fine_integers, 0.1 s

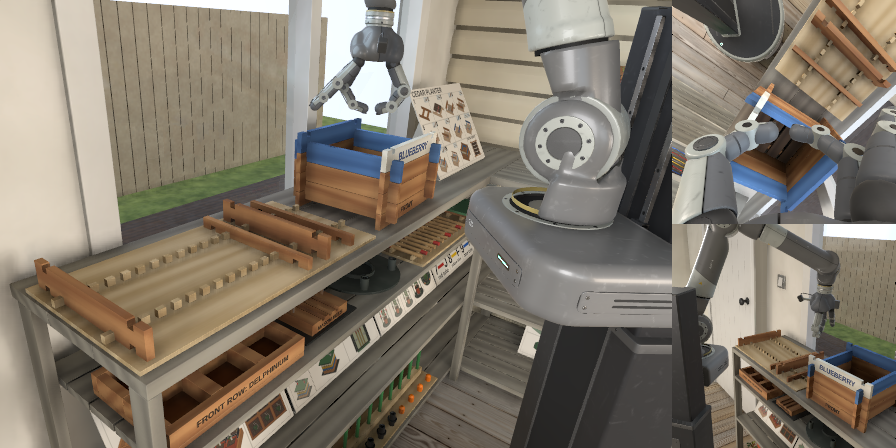R 273 -437 271, 1 6 -100, 100 -10 0, 13, tips 0 -19 158, 30 123 159, 0 17 160, -30 125 157. Base. Camera 434 618 448, -9 -92 -39, -100 7 6
27273,-43739,27134,-22965,-20828,-723,1283,0,-1919,15803,3034,12294,15863,0,1694,15988,-3034,12461,15710,0,0,0

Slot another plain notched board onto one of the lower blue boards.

31722,-40275,25022,-20105,-23715,-478,1270,0,-1959,15883,3034,12592,15638,0,1705,15981,-3034,12398,15711,0,-3,-2
